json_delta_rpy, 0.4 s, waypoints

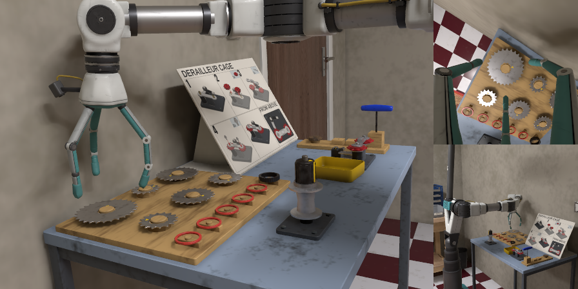R 696 42 84, 10 3 -99, 2 -100 -3, 121, tips 0 -67 200, 58 33 199, -58 34 200. Camera 110 588 322, 51 -83 -23, -86 -51 -7

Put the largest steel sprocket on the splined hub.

{"arm": {"position": {"x": 7.4, "y": 2.4, "z": -55.3}, "rotation": {"roll": -1.8, "pitch": 6.2, "yaw": 1.4}, "thumb": {"thumb_x": 0.0, "thumb_y": -0.7, "thumb_z": -0.3}, "index": {"index_x": 0.9, "index_y": -0.1, "index_z": 0.0}, "middle": {"middle_x": -0.3, "middle_y": 0.3, "middle_z": 0.0}}}
